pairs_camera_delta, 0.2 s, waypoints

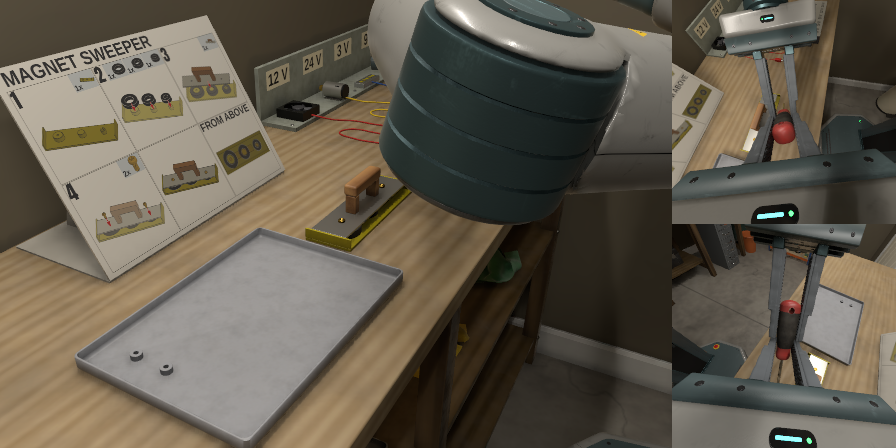R 121 -141 873, -10 95 -30, -99 -6 13, 28. L 118 -150 846, 10 38 92, 99 6 -13, 32. Camera 473, 0 -88 -48

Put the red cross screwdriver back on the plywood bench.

R: position x=+0 y=+0 z=+2 rotation rx=+0.0 ry=+0.1 rz=+0.0 grip=-10 | L: position x=+0 y=+0 z=+1 rotation rx=+0.1 ry=+0.1 rz=+0.0 grip=-32
